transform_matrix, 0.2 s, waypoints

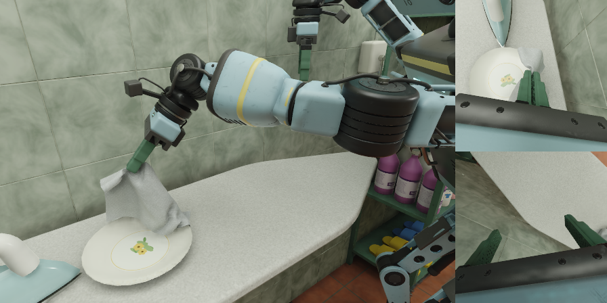R 458 -20 1171, 0 0 -100, 0 100 0, 110. L 790 318 1043, 58 29 -77, 43 -90 -1, 3. Camera 504 785 1287, 18 -90 -40, -98 -19 -3
right matrix: -1.000 0.001 0.000 0.458 0.001 1.000 0.001 -0.020 0.000 0.001 -1.000 1.171; gripper: 0.110
left matrix: 0.692 0.435 0.576 0.790 0.328 -0.900 0.286 0.318 0.643 -0.009 -0.766 1.043; gripper: 0.003

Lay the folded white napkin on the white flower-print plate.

right matrix: -1.000 0.002 0.001 0.458 0.002 1.000 0.000 -0.020 -0.001 0.000 -1.000 1.172
left matrix: 0.694 0.427 0.580 0.780 0.362 -0.903 0.232 0.339 0.623 0.049 -0.781 1.020; gripper: 0.005
